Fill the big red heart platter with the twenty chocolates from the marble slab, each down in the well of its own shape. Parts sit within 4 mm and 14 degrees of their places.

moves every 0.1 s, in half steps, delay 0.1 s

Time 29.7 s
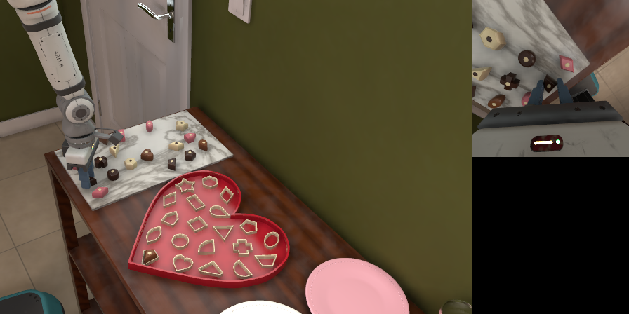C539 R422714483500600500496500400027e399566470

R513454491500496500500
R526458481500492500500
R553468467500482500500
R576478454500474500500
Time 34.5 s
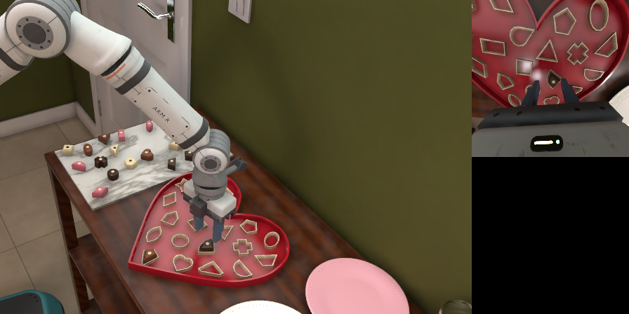C539 R499706441500600500576500435043e430586440

R476490614502518501500
R473496624502518501500
R473500631502518501500
R473500631500518500500
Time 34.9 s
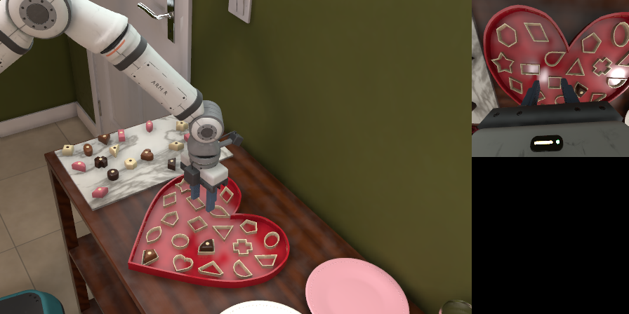C539 R495704463500600500568500427043e426583451

R473500631500520500500
R473500631500520500500
R475500631502518501500
R474500629502518501500
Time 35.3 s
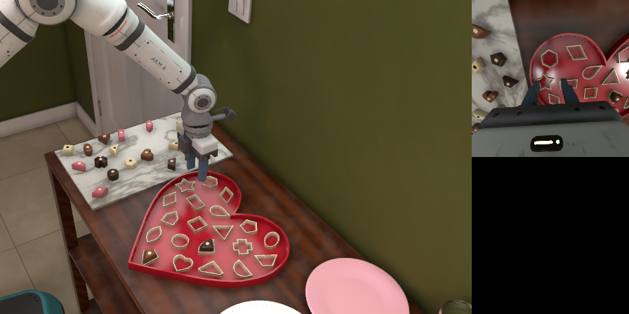C539 R490704486500600499559499419043e423583465

R476508619502518501500
R478518604503516499500
R484524577503510499500
R489520548500506500500
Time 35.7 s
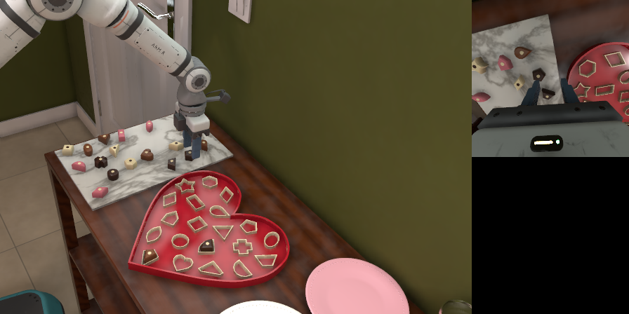C539 R485706512500600500548500412043e422587477

R494512522
hold
hold
hold
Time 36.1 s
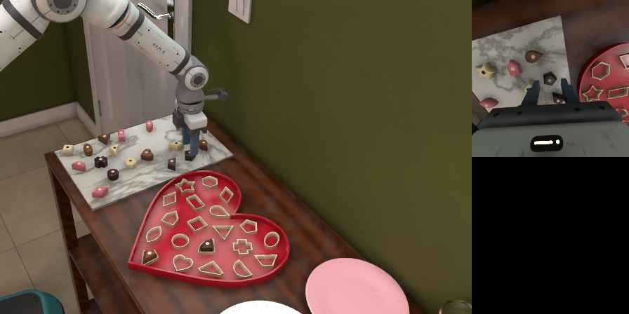C539 R483708517500600500546500411043e422590481

hold
R500512500
R500524500502502501500
R500530500
R502524501
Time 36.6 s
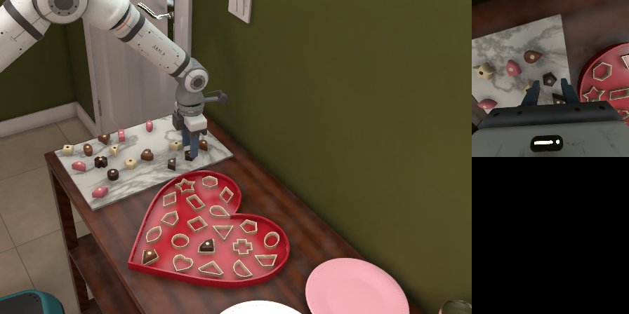C539 R483711517500600500546500411043e423591481

R500514500
hold
hold
hold
